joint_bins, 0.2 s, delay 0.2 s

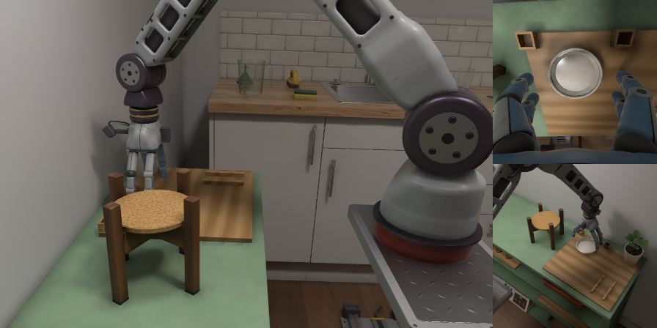R joints 21 39 101 0 40 69, 812 -205 80, 0 0 -100, -1 -100 0, 126, tips 19 -71 146, 18 71 147, -18 70 147, -18 -70 147. Torso joints 408. Camera 599 613 451, 0 -93 -36, -100 -1 3

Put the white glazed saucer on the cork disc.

128 134 129 128 121 128 255 128 128 128 128 128 128 128 128 128 128 128 128 128
